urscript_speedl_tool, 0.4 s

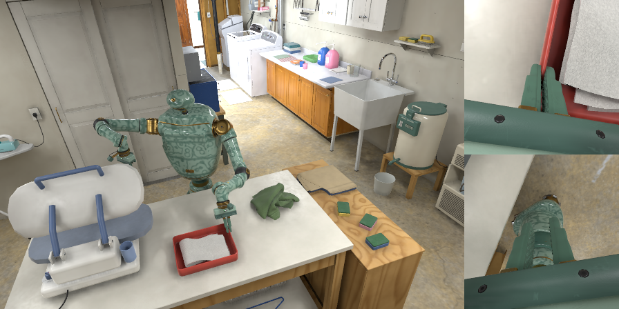R -680 936 1457, 0 100 1, -84 -1 54, 20. L -106 1117 1119, 13 87 -48, -96 -1 -28, 4. Base. Camera 1162, -4 51 86, 100 8 0

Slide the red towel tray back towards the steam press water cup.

speedl(in_tool([0.000, 0.000, 0.000, 0.00, 0.00, 0.00]), a=5) # right
rq_move(208) # right
speedl(in_tool([0.070, 0.060, 0.039, 0.02, 0.00, -0.02]), a=5) # left
rq_move(245) # left
set_base([0.000, 0.000, 0.000])
